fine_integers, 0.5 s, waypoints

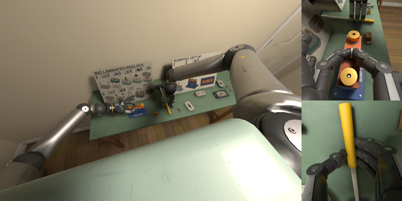R 466 -261 871, -5 -2 -100, 7 100 -2, 12, tips 0 -16 144, 23 12 146, 0 13 146, -23 14 147. L 482 -8 954, 4 -91 -41, -100 -3 -4, 0, tips 0 7 144, 23 -77 145, 0 -6 146, -23 -78 145. Base. Head -16 58. Camera 121 -20 1599, 50 -15 -85, -28 -96 0
46565,-26071,87142,-1119,-30856,329,1200,0,-1632,14438,2303,1240,14630,0,1338,14607,-2303,1374,14707,48210,-812,95367,15279,-15246,10333,0,0,737,14398,2303,-7734,14478,0,-563,14621,-2303,-7798,14474,0,0,0,-2855,10209

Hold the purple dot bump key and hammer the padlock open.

46549,-26065,87164,-1132,-30852,320,2322,0,-2352,14491,2303,1903,14665,0,2021,14644,-2303,2096,14760,48228,-756,95382,15285,-15250,10332,0,0,-1425,13141,2303,-7739,14474,0,2455,12702,-2303,-7772,14485,6,63,2,-2836,10194
